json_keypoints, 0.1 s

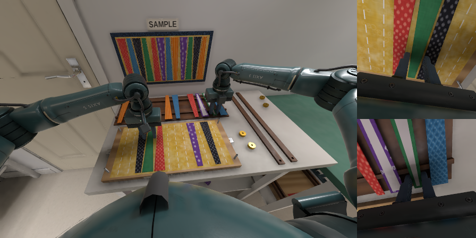R 529 -249 23, 0 0 -100, -3 -100 0, 21. L 410 62 39, 0 0 -100, 4 100 0, 29. Base. Head -8 45. Camera 110 -11 415, 70 -10 -71, -14 -99 0
{"right": {"points": [529.2, -249.5, 143.1, 529.5, -229.0, 23.1, 528.5, -269.8, 23.1]}, "left": {"points": [409.9, 62.6, 158.9, 410.9, 86.8, 38.8, 408.9, 37.6, 39.0]}, "base": [0.0, 0.0, 0.000], "head": [-0.140, 0.784]}

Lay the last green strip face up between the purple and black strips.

{"right": {"points": [528.5, -250.1, 154.3, 529.0, -230.5, 34.4, 528.0, -267.5, 34.1]}, "left": {"points": [416.3, 71.8, 184.9, 421.4, 83.5, 63.1, 411.1, 35.6, 68.0]}, "base": [0.0, -0.1, 0.000]}
